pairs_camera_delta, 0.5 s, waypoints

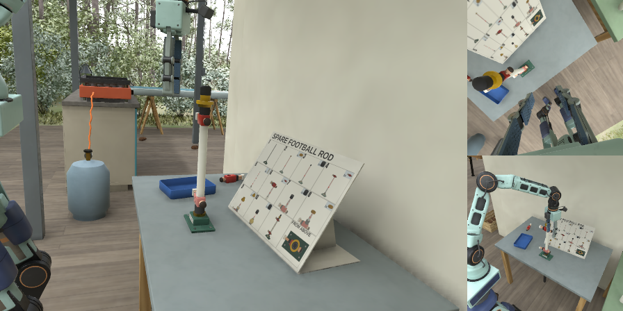R -148 -169 840, -7 97 23, -7 23 -97, 56. Base. Camera 453, 7 -97 -23

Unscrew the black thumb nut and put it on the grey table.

position x=+75 y=-62 z=+114 rotation rx=-0.6 ry=+8.9 rz=+2.0 | base forward=+0 left=+0 turn_left=+0.0
